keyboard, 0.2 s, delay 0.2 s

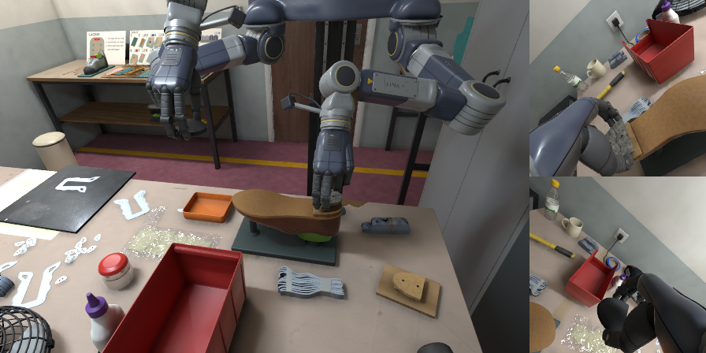R -156 234 527, -1 100 0, -24 0 -97, 50, tips 15 15 124, 24 78 125, 6 81 125, -10 43 56, -22 42 51. L 102 403 513, 0 100 0, 22 0 97, 52, tips 15 -13 124, 23 -81 125, 6 -80 125, -9 -40 58, -21 -40 52. Base. Camera 566, -3 56 82, 100 6 0

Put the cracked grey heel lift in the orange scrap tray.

R> x15 L> a33 r2 w17 e5 x14
